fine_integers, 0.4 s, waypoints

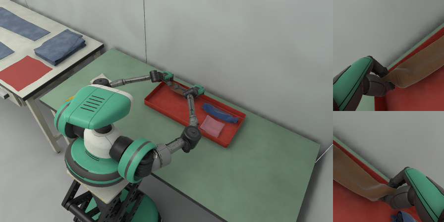R 775 -111 62, 27 0 -96, 96 7 27, 0, tips 16 35 125, 25 51 126, 6 50 126, -10 43 56, -22 42 51. L 771 100 59, 26 -1 -97, -96 7 -26, 0, tips 16 -39 125, 25 -53 126, 6 -49 125, -10 -43 56, -22 -42 51. Base. Camera -337 -598 1274, 55 36 -76, 57 -82 3
77541,-11061,6173,20018,21442,2762,0,1582,3545,12530,2463,5052,12582,620,4960,12622,-1049,4335,5563,-2210,4164,5087,77131,9967,5899,-20121,21521,-2795,0,1573,-3933,12513,2504,-5277,12648,647,-4874,12532,-996,-4333,5567,-2196,-4187,5065,0,0,0

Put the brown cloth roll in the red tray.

76777,-11007,4122,20429,21854,2102,0,2079,7787,10246,1747,3041,11596,397,2946,11340,-1072,4307,5551,-2154,4131,5115,76317,9944,3788,-20515,21906,-2188,0,2052,-8098,10202,1686,-2974,11546,358,-3177,11360,-1007,-4359,5555,-2161,-4188,5059,5,-16,2
